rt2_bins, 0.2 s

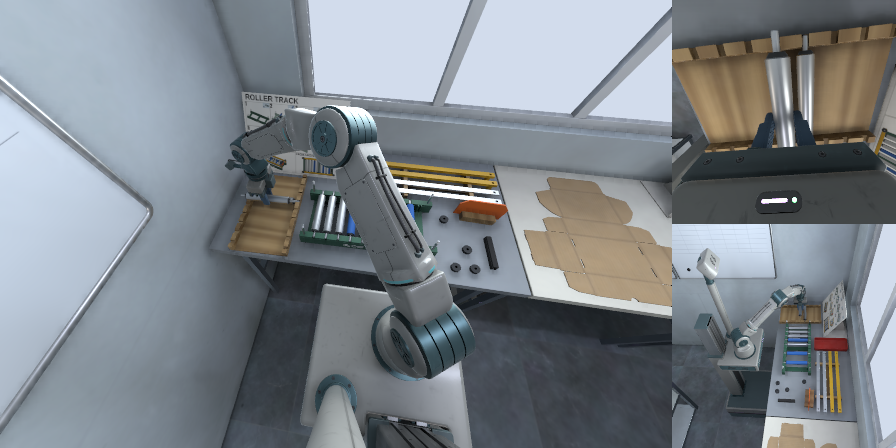R 462 478 83, 0 0 -100, 100 0 0, 27. Base. Camera -8 160 731, 52 7 -85, 14 -99 0

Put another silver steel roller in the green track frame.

0 127 104 157 128 128 104 255 128 128 128
